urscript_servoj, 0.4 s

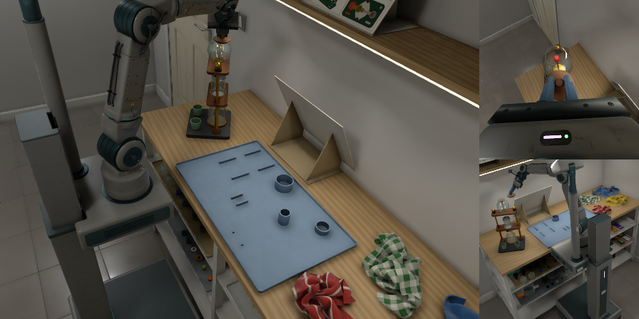R joints -17 10 3 87 33 54 125, 560 287 483, 31 59 -75, 89 -46 0, 19. Torso joints 601. Base. Camera -140 -964 1024, 43 65 -63, 86 -51 7
servoj([-0.2991, 0.1825, 0.0540, 1.5221, 0.5781, 0.9417, 2.1762])
rq_move(211)
set_torso([0.601])
set_base([0.000, 0.000, 0.0000])

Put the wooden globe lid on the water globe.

servoj([-0.3237, 0.1938, 0.0599, 1.4790, 0.5527, 0.9504, 2.2263])
rq_move(225)
set_base([0.000, 0.000, -0.0005])
